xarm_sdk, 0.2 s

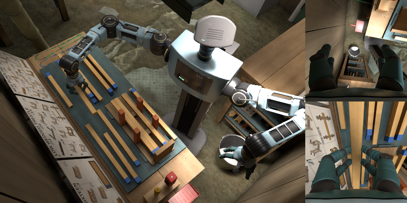R 452 -481 237, 1 0 -100, -96 26 -1, 19, tips 19 -17 131, 19 18 131, -19 18 131, -19 -17 131. L 332 380 372, 0 0 -100, -5 -100 0, 112, tips 19 66 131, 19 -66 131, -19 -66 131, -19 66 131. Base. Camera 821 243 1414, -42 -27 -87, -61 79 5
right.set_servo_cartesian([451.9, -481.0, 236.8, -179.7, 0.0, -105.3])
right.set_gripper_position(141)
right.move_thumb(18.7, -16.7, 130.8)
right.move_index(18.6, 18.1, 130.9)
right.move_middle(-18.6, 17.6, 131.3)
right.move_ring(-18.6, -17.1, 130.9)
left.set_servo_cartesian([331.7, 379.8, 372.5, -179.9, 0.0, -3.0])
left.set_gripper_position(850)
left.move_thumb(18.6, 66.1, 131.1)
left.move_index(18.6, -66.0, 131.1)
left.move_middle(-18.6, -66.0, 131.1)
left.move_ring(-18.6, 66.1, 131.0)
base.move(0.0, 0.0, 0.0)

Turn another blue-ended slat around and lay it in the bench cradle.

right.set_servo_cartesian([450.8, -478.0, 250.2, -179.8, 0.0, -107.0])
right.set_gripper_position(27)
right.move_thumb(18.6, -5.7, 126.8)
right.move_index(18.6, 2.0, 124.9)
right.move_middle(-18.6, -0.4, 124.7)
right.move_ring(-18.6, -0.8, 124.7)
left.set_servo_cartesian([331.7, 379.7, 372.6, -179.9, 0.0, -3.0])
left.move_index(18.6, -66.1, 131.0)
left.move_middle(-18.6, -66.1, 131.0)
left.move_ring(-18.6, 66.0, 131.1)
base.move(0.0, 0.1, 0.0)
